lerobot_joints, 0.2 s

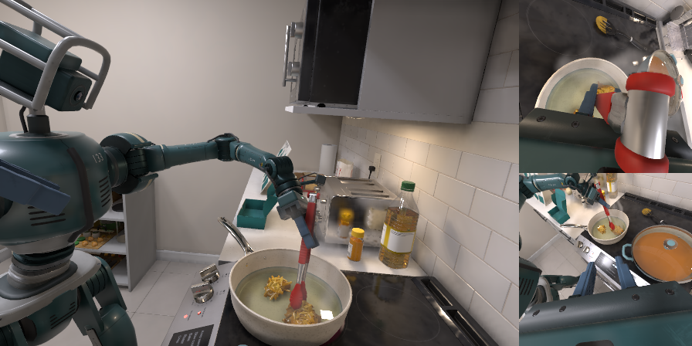R joints 141 74 -107 109 -41 69 -28, 401 -213 370, 30 73 -61, 93 -37 1, 36. L joints 102 53 -101 92 -86 44 40, 615 210 166, 57 -41 -71, -13 -90 41, 29. Torso joints 423. Base. Camera 691 -378 470, -34 91 -24, 93 36 6
{"right_j1.pos": 141.4, "right_j2.pos": 73.7, "right_j3.pos": -107.2, "right_j4.pos": 109.5, "right_j5.pos": -41.1, "right_j6.pos": 68.6, "right_j7.pos": -28.2, "right_grip.pos": 32, "left_j1.pos": 102.2, "left_j2.pos": 53.2, "left_j3.pos": -101.4, "left_j4.pos": 92.4, "left_j5.pos": -86.0, "left_j6.pos": 43.6, "left_j7.pos": 40.2, "left_grip.pos": 26, "t1.pos": 423.4, "forward.pos": 0.0, "left.pos": 0.0, "turn_left.pos": 0.0}

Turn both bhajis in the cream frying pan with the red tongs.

{"right_j1.pos": 141.4, "right_j2.pos": 73.7, "right_j3.pos": -107.1, "right_j4.pos": 109.5, "right_j5.pos": -41.1, "right_j6.pos": 68.6, "right_j7.pos": -28.2, "right_grip.pos": 32, "left_j1.pos": 102.3, "left_j2.pos": 53.2, "left_j3.pos": -101.4, "left_j4.pos": 92.5, "left_j5.pos": -86.1, "left_j6.pos": 43.6, "left_j7.pos": 40.2, "left_grip.pos": 19, "t1.pos": 423.4, "forward.pos": 0.0, "left.pos": 0.1, "turn_left.pos": 0.0}
